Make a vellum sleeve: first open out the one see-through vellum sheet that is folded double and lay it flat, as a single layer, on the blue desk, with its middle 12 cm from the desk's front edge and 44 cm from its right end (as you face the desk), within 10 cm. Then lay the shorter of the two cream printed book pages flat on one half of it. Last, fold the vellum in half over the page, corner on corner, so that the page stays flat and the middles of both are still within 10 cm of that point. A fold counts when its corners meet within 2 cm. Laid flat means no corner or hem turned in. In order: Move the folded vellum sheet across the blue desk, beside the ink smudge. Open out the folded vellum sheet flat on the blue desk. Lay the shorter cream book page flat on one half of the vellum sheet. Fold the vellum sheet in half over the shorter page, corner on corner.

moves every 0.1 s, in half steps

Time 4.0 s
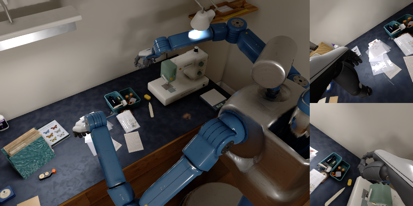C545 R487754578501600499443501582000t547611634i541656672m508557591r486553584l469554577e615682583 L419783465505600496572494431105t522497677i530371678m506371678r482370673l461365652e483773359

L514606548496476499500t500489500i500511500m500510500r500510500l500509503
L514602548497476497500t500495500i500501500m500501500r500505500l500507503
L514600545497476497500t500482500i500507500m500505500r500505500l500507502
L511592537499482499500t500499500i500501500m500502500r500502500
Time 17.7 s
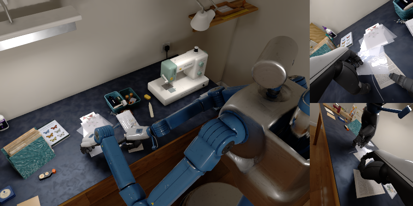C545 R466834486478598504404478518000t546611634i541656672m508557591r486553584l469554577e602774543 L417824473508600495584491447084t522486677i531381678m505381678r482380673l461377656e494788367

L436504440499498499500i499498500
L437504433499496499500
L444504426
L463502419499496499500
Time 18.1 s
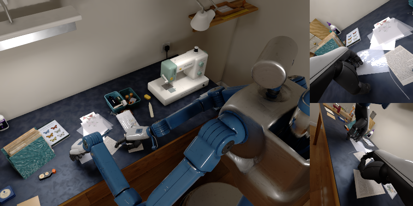C545 R466834486478598504404478518000t546611634i541656672m508557591r486553584l469554577e602774543 L404824461508600496585491448084t522486677i530380678m505381678r482380673l461377655e492784361

Ri499495502 L486502414499494499500m501499501
L512502412i499500500
L532502413496496499500i499501500
L544504416i500502500
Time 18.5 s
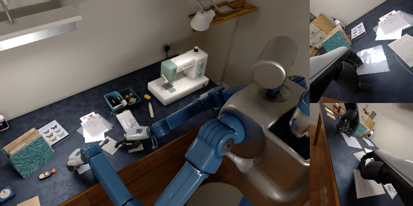C545 R466834486478598504404478518000t546611634i541656672m508557591r486553584l469554577e602774543 L407824444508600496586491450085t522486677i529380678m506380678r482380673l461377655e499782350

L549504419497498497500
L553504420m499500500
Ri500495502 L555504422
L555504424m499501500
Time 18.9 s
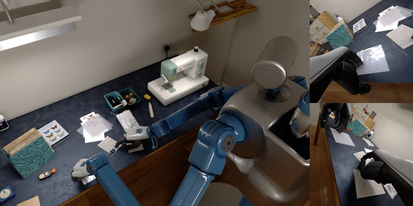C545 R466834486478598504404478517000t546611634i541656672m508557591r486553584l469554577e602774543 L415825430507600496587492451084t522486677i530381678m506380678r482380673l461377655e512781337

L553504429
L546504438
L535504452
L519504473
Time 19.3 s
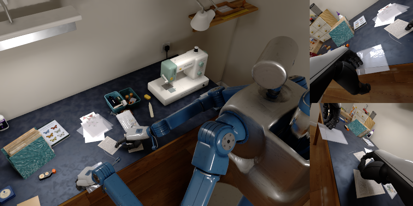C545 R466834486478598504404478518000t546611634i541656672m508557591r486553584l469554577e602774543 L424825418507600496586492451084t522486677i530381678m505380678r482380673l461377656e524780329

hold
Lm500501500
hold
hold
R504486501 L504492496
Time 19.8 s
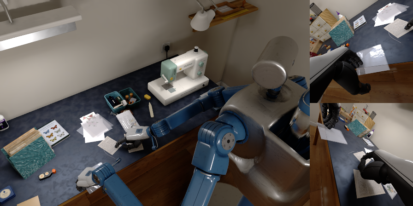C545 R466834486478598504404478517000t546611634i541656672m508557591r486553584l469554577e602774543 L424825417508600496586491450084t522486677i530381678m506381678r482380673l461377655e525780328

R506462503 L504474496
R518438513 L506454494501500504500
R535424527i500503499e514468545 L510442493507500513500
R557422545i500504498e532464561 L516442487511500520500
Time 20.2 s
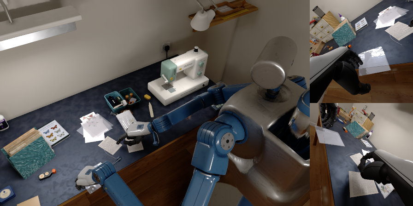C545 R470825489479598504404479517000t546611634i541652674m508557591r486553584l469554577e604771548 L425818416505600497587495450084t522486677i530381678m505381678r482380673l461377655e527779327

R570424552e544464568 L517442486512500521500
R581440558499498499500e563470570 L516450485511500520500
R590462561499494496500i500501500e577474570 L511460489510500516500
R597484565500492494500e590476569 L506474492506500509500
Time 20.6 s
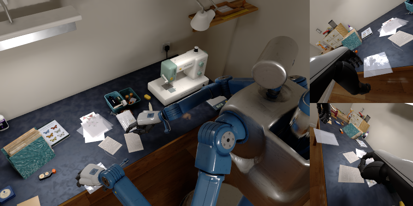C545 R485813500479598503404478516000t546611634i541656672m508557591r486553584l469554577e617765563 L427808414491599505586510451083t522486677i530381678m505381678r482380673l461377655e538781324

R601494564500490494500e597476565
R602498562499492496500e601474561
R602498562499492496500e605470557 L503500500500500500500
R602498562500492497500e608466551
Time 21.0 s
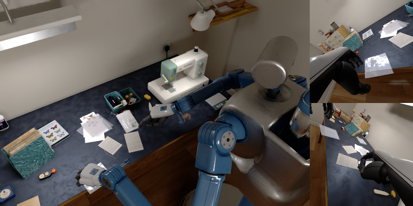C545 R505812512480598502403480511000t546611634i541656672m508557591r486553584l469554577e638761575 L427807414490599506586512451083t522486677i530381678m505381678r482380673l461377655e539781324

R604498564499490496500
R604498564499492496500
R604498564500492494500
R604498561500492494500e611448531
